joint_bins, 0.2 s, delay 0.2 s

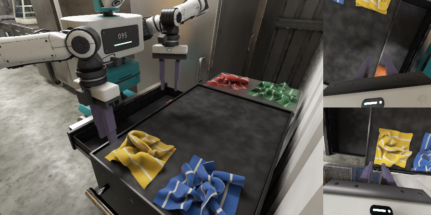R joints 109 68 -99 114 -82 93 -44, 415 -322 1040, 6 0 -100, 100 0 6, 34. L joints 116 21 -100 108 -71 77 19, 391 14 1063, 7 -9 -99, -90 -43 -3, 45. Torso joints 400. Base. Camera 780 -538 1382, -52 67 -53, 79 61 0

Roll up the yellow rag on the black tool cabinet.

120 129 125 130 121 120 129 68 123 124 131 120 126 127 105 71 128 128 128 128
